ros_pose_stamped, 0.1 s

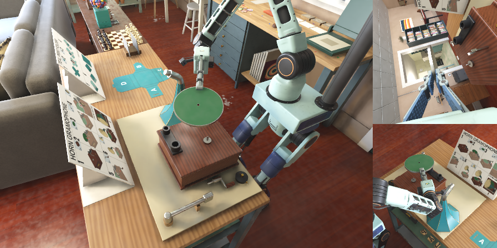R 422 -69 299, 51 85 -15, -9 -12 -99, 8. Base. Camera 767 506 794, -32 -62 -72, -90 44 1
pose: {position: {x: 0.4216, y: -0.0686, z: 0.2991}, orientation: {x: -0.730, y: 0.208, z: -0.171, w: 0.628}}
gripper: {position: 0.0077}
base: {forward: 0.0000, left: 0.0000, turn_left: 0.000}

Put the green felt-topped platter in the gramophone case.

pose: {position: {x: 0.4018, y: -0.0431, z: 0.2591}, orientation: {x: -0.716, y: 0.196, z: -0.172, w: 0.648}}
gripper: {position: 0.0000}
base: {forward: -0.0001, left: 0.0000, turn_left: 0.000}
